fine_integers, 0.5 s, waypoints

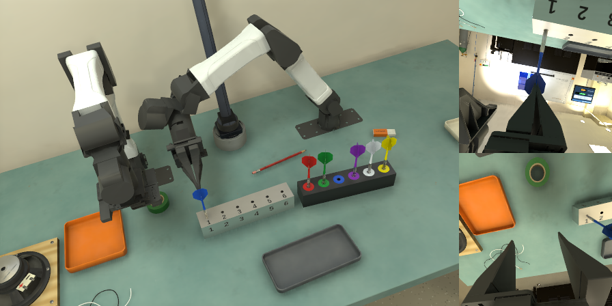R 263 -290 166, 0 1 -100, 2 100 1, 75. L 276 -147 143, 94 -4 -34, 4 100 1, 0. Camera 914 -173 869, -70 12 -70, 30 95 -13
26259,-28980,16646,242,31411,198,7500,27560,-14709,14295,483,19165,-223,0

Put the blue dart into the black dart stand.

26261,-28965,16644,232,31412,199,7500,27585,-14792,15904,471,19172,-230,0
